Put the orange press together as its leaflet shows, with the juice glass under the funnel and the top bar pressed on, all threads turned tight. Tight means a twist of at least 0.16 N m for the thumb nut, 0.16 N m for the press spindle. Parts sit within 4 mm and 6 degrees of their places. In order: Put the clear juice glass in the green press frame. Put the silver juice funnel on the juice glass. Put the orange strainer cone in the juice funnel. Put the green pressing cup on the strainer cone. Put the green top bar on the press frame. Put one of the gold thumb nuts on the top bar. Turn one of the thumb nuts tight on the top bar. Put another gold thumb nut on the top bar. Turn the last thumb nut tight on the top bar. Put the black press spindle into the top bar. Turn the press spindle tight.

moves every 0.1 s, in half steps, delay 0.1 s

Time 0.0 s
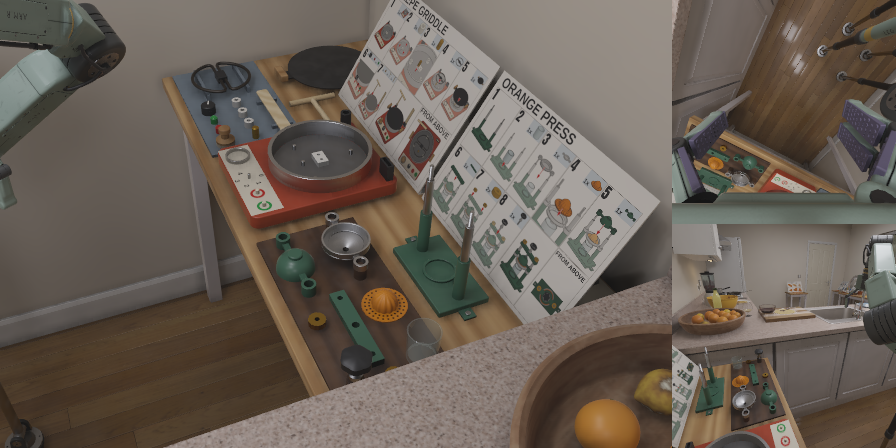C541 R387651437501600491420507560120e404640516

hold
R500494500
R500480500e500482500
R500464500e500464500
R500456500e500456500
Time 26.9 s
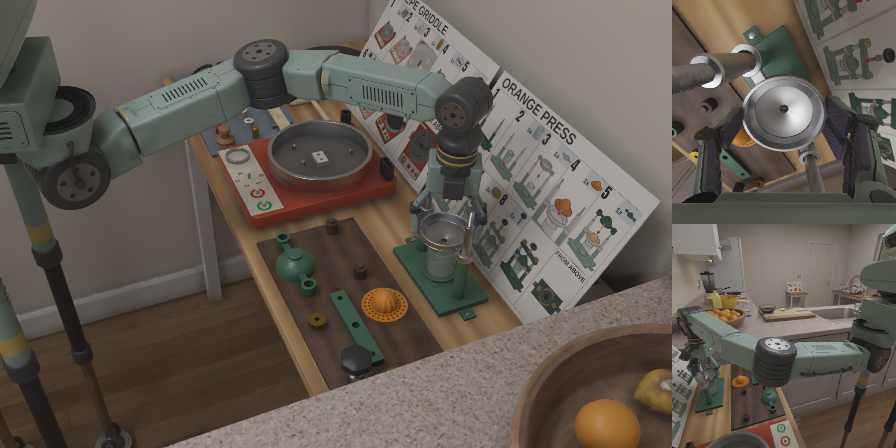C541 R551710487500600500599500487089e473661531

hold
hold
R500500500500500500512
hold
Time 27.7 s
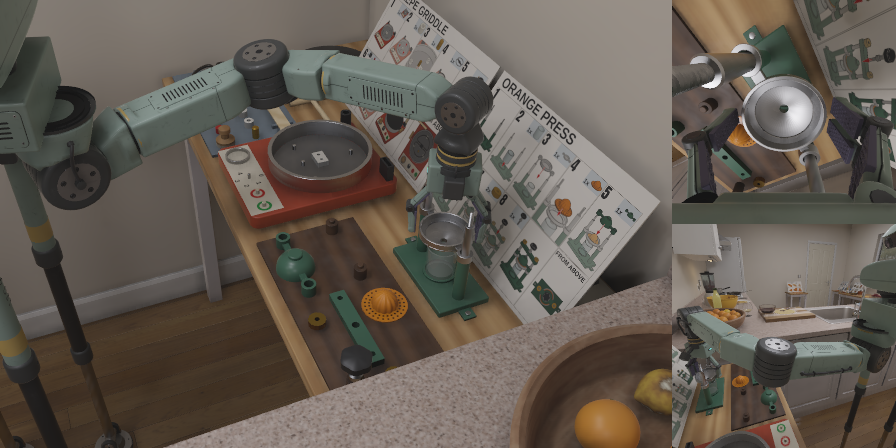C541 R551710487500600500599500487101e473661531

hold
hold
R500490500
R498476498502502500462
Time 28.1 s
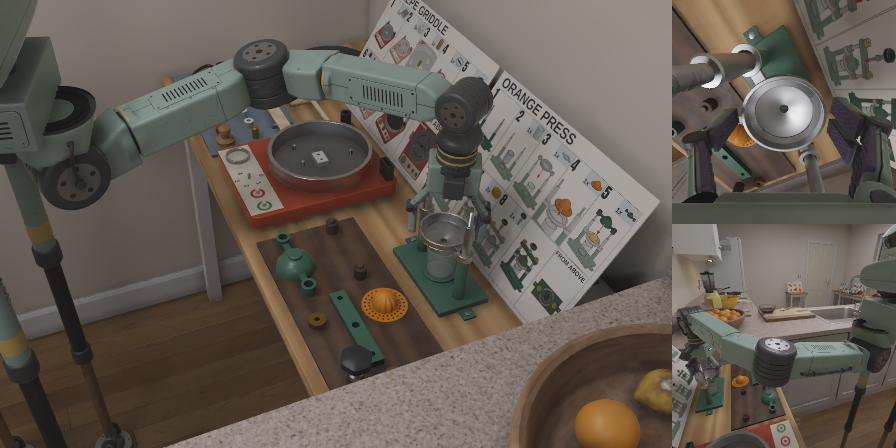C541 R551710487500600500599500487101e473661531

R492462494504506500500
R483460489506510498500
R475470481510518493500
R467488478514526491500
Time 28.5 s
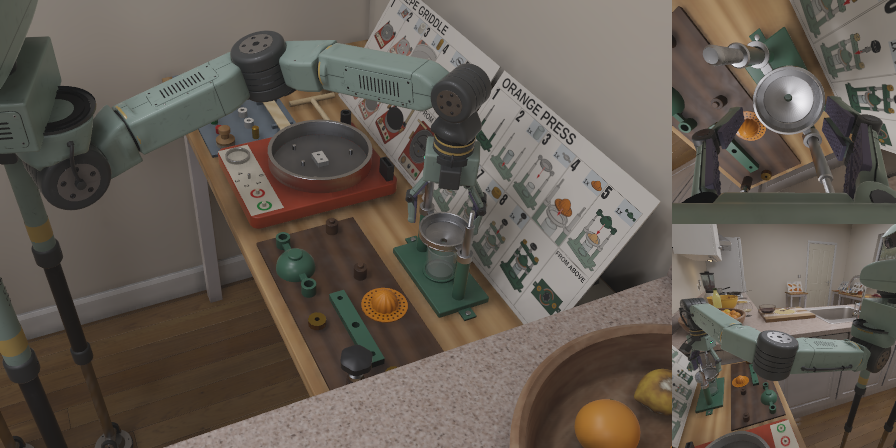C541 R549702485501600503598499482087e473657530

R460500472516532491500
R456508470516532491500
R456510470518532491500
R456510470518532491500
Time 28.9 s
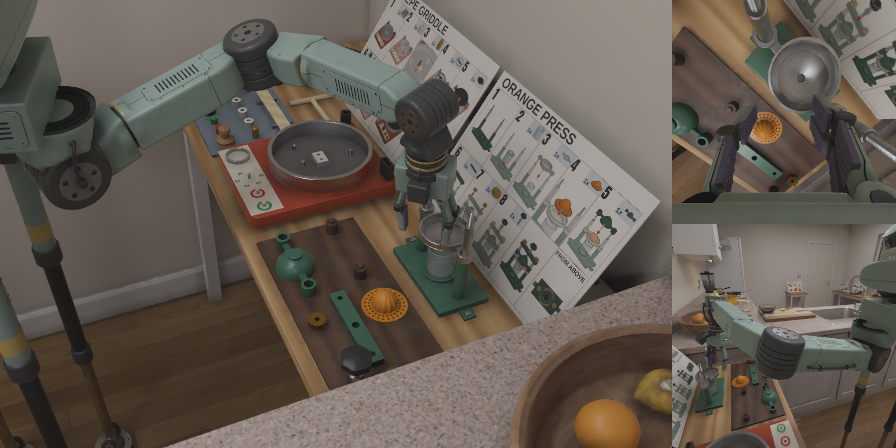C541 R540702479511598514591496459063e470653533

R456510470518532491500
R456512470516534491500
R460512470516534491500
R462512470518532491500
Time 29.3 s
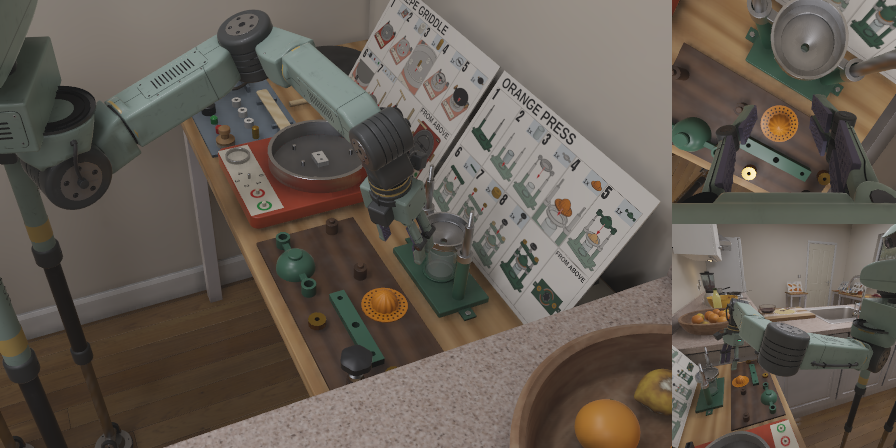C541 R531705472523595522578496437063e468650535

R467514476516532491500
R473518480515532489500
R481522485513532487500
R487524487511532487500
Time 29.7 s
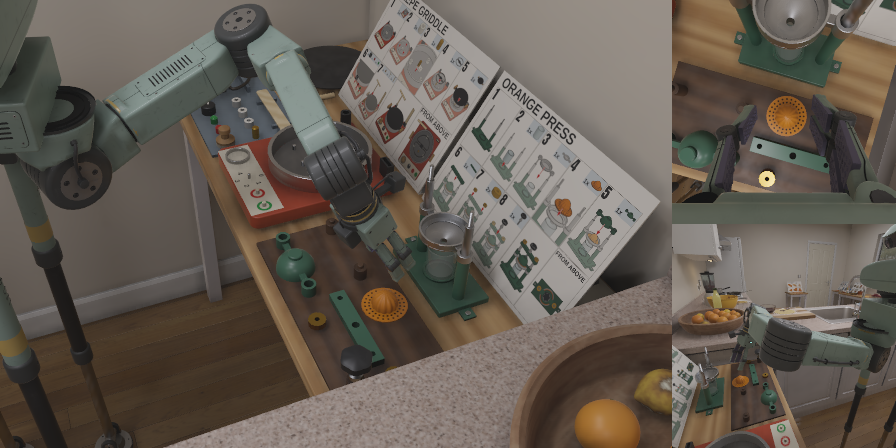C541 R524708467537589526560499420063e467647534

R494528492509532487500
R500528498507528486500
R502522500505522488500
R500514498504514494500
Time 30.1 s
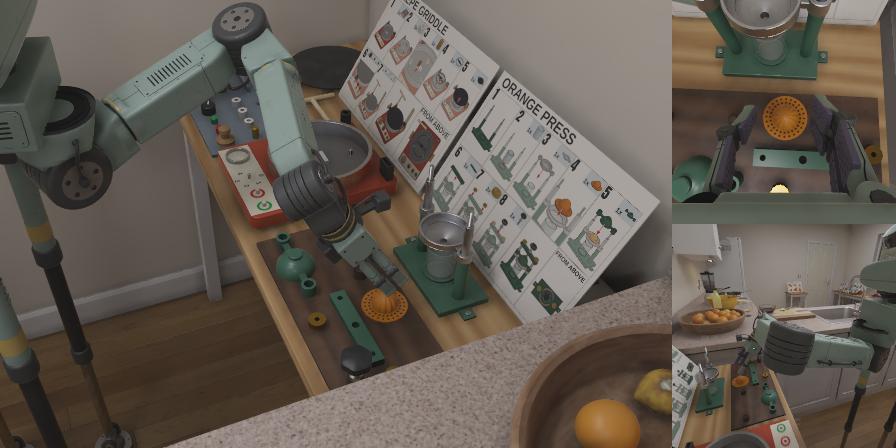C541 R523714466551583523541500409063e465648537

R500506498502508498500
hold
hold
hold
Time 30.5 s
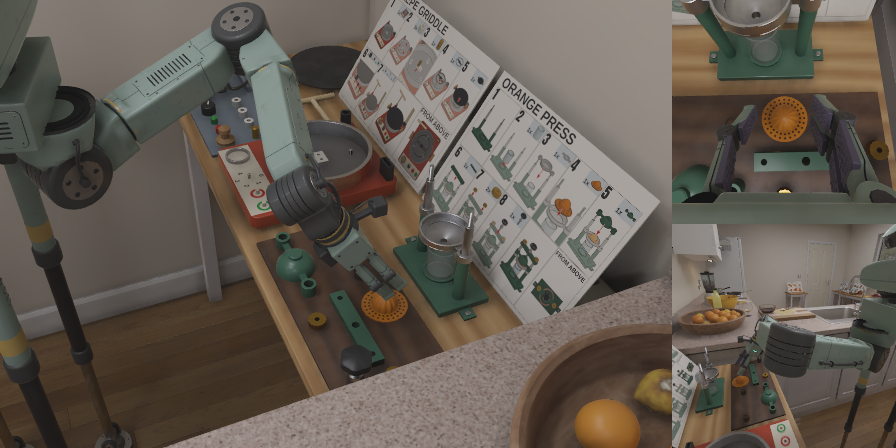C541 R523715466554582521536500407063e465648538

R502512502500500500494
R504526502
R504538502
R504542500
